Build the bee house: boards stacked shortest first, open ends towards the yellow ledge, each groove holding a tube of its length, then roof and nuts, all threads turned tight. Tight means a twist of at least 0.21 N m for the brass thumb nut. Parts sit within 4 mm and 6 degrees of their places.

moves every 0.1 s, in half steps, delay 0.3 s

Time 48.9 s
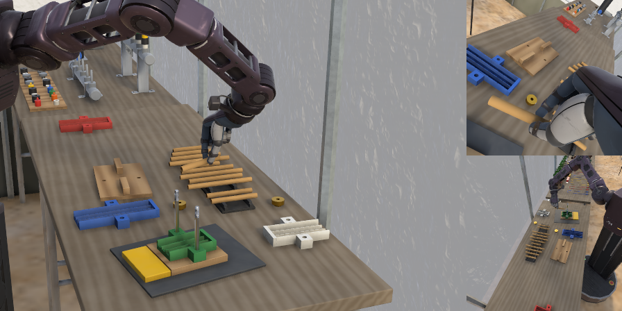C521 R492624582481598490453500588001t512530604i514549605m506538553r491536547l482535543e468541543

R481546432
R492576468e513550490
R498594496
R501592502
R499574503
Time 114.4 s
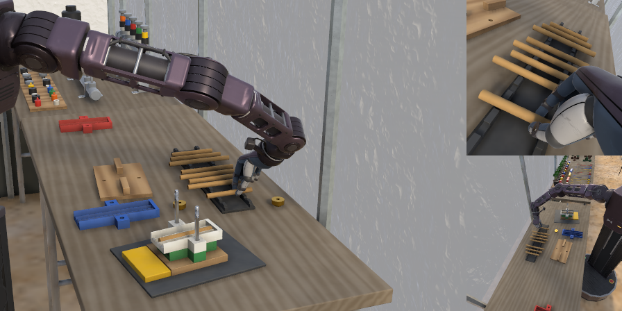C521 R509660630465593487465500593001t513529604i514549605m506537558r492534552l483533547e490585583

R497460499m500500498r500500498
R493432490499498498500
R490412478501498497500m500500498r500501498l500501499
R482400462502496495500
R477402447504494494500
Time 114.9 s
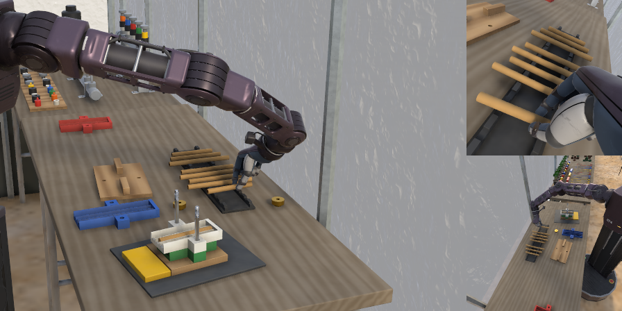C521 R509653629465593486464500593001t513530604i514549605m506537555r492534549l482533545e490580579

R472408431504492494500
R467418420504492494500t502511496m500501499r500501499l500501499e471424419
R462436410503492492500
R460456402503492492500
R459472393503492492500
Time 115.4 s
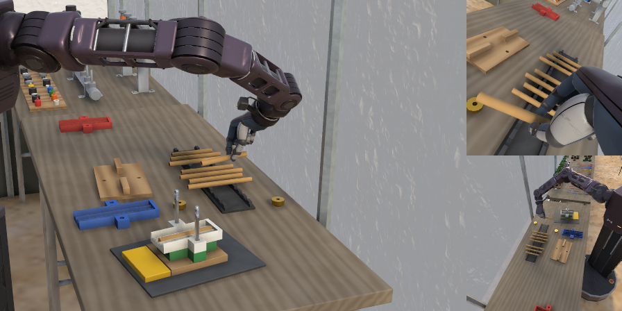C521 R504631616471595487460500591001t513530604i514549605m506537553r492535548l482534544e487559561

R458484392504492494500
R458494392504494494500
R458498392504494494500e442472439
R457500390504492494500e441480440
R457504394504492494500e440486444
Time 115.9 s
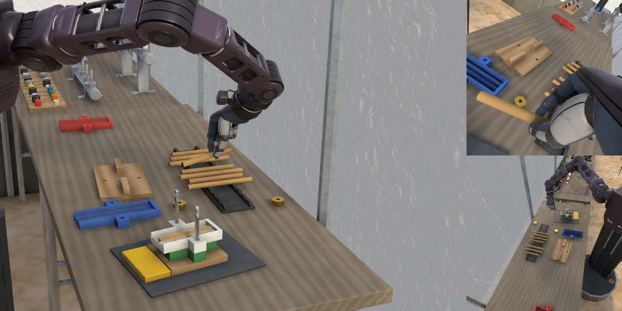C521 R494624591479597489454500589001t513530604i514549605m506538552r492535547l482535543e474544543

R461520408502494495500e455498457
R470542428502496495500
R484568461
R495580485
R500572500
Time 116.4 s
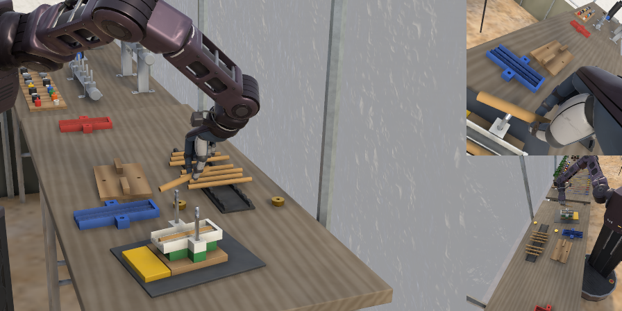C521 R485628567485598492450499587001t513530604i514549605m506538552r492535547l482535543e461542531

R500552504
R497526504t503510497r500501499
hold
hold
hold
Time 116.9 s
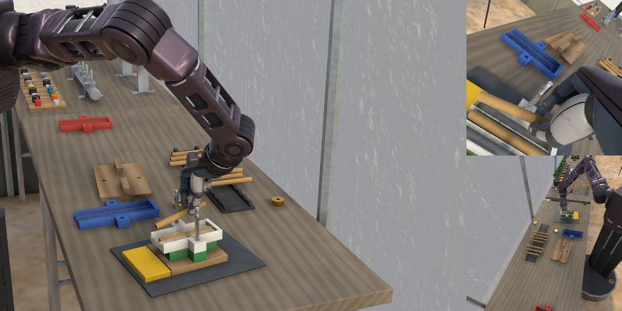C521 R485643565485598492449500586001t514530604i514549605m506538552r492536547l482535543e466551532

hold
hold
R500500504
Rt500510497
hold
hold
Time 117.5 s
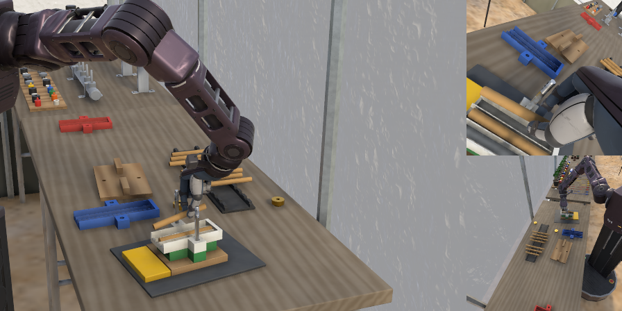C521 R485643565485598491449500586001t515530604i514549605m506538552r492536547l482535543e466551532

R497508504501496497500
R497518504500494496500
R499524503e507522501
R500524500t500508497i500492497
R498514501t500503499i500497499
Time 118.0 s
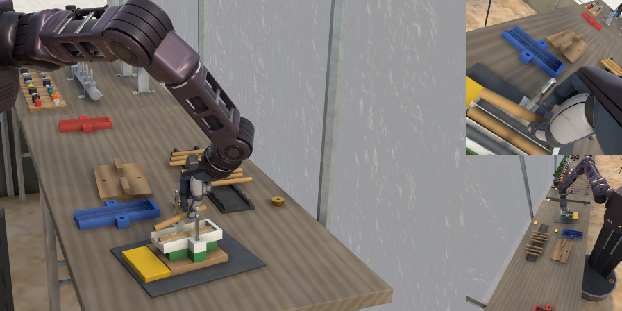C521 R485645565486599491448500585001t514530604i514549605m506538552r492536547l482535543e467552532

Rt500499500i500501500
Rt500497500i500503500
Rt500496500i500504500
hold
Rt500497500m500499502r500499502l500500501
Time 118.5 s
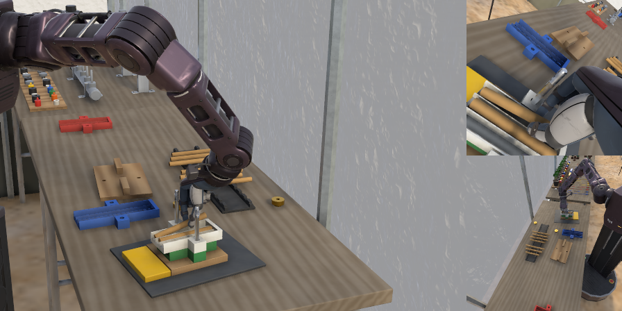C521 R485648565487599491447501585004t514528604i514551605m506538552r492536547l482535543e467554532

Ri500502500m500499505r500499503l501498502
Rt499498500m500500506r500498506l500499504
Ri499501500m500500505r500500504l500499503
Rm500501503r500500502
Rm500500502r500500502l500500501
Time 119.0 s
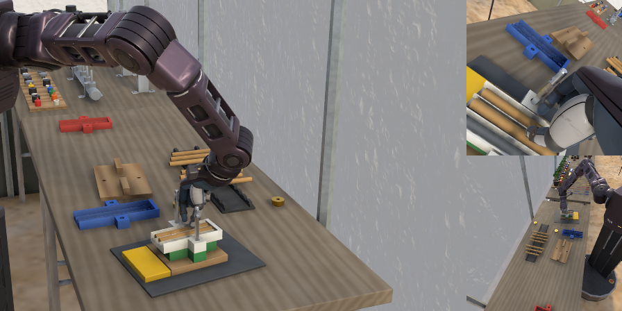C521 R485648565487599491447501585009t514524604i513555605m506537557r492535550l482533545e467554532

Rm500500502l500500501
Rl500500501
R499492503r500499502l501500503
R499480503m499500501
R499462503
R498442501
R499428503m500499501
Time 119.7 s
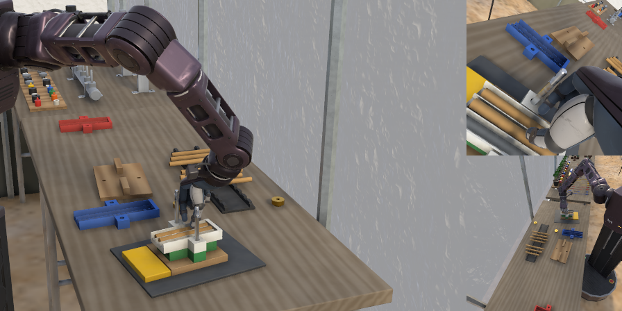C521 R485647565487599491447501585011t513523604i513556605m506537561r492534554l482533549e467553532

R496424502
R497434504e473466490
R499450503
R499470503
hold
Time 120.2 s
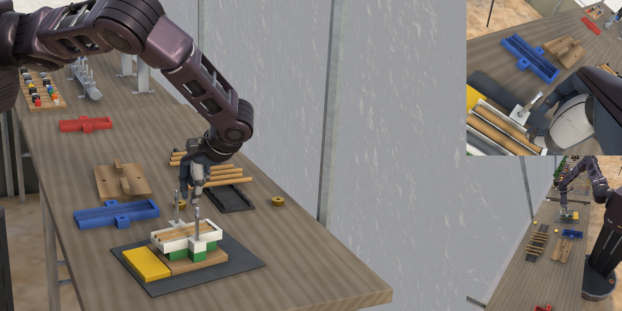C521 R485632565487599491447501585010t513523604i513556605m505536562r492533555l482533550e461543530

hold
hold
B504503503
B514509511
B527518521
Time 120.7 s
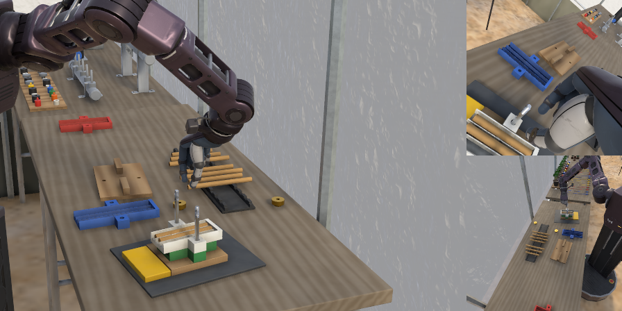C521 R485627565487599491447501585010t513523604i513556605m505536562r492533555l482533550e460541530

B534523527
B534523526
B524516519
R500500491502500499500
hold
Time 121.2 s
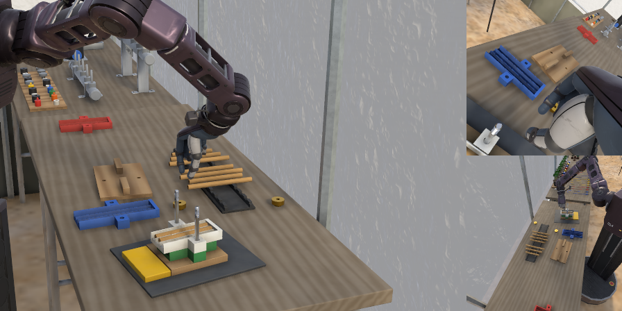C521 R481627585488599490442501582010t513523604i513556605m505536562r492533555l482533550e458541551

hold
hold
hold
hold
hold
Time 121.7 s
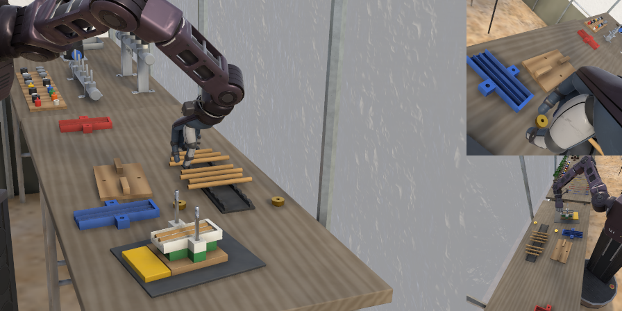C521 R480627590488599491440500580010t513523604i513556605m505536562r492533555l482533550e457541554

hold
R500500520t500501500i500499500
R501502544499502503500t500506499i501494499m500500499r500500499l500500499
R500506575497506504500t500502500i500498500m500501500r499500500
R503510596495508504500t500506499i501494499m500500499r500501499
